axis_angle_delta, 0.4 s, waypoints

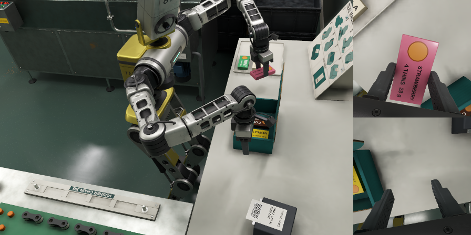R 466 -271 182, 10 1 -100, 9 -100 0, 60. L 423 217 126, 9 9 -99, 70 -71 0, 51. Base. Camera 604 -1016 1072, -33 63 -70, 92 36 -11

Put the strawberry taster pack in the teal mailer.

right position: 0.0 0.0 0.0
left position: 1.7 -15.9 -0.5; rotation: -0.01 0.01 -1.00 24.4; gripper: 4.9
base: 0.0 0.0 0.0
